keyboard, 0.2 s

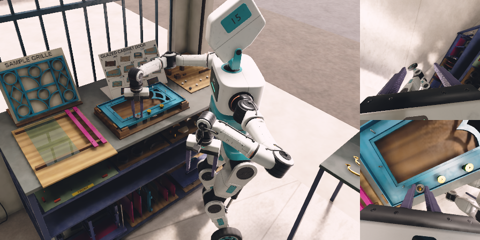R -191 1045 1377, 0 100 1, 99 0 12, 30. L 126 954 890, 0 100 0, -96 0 26, 95. Base. Camera 1123, 3 61 79, 100 -4 0

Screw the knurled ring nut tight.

R> e18 x30
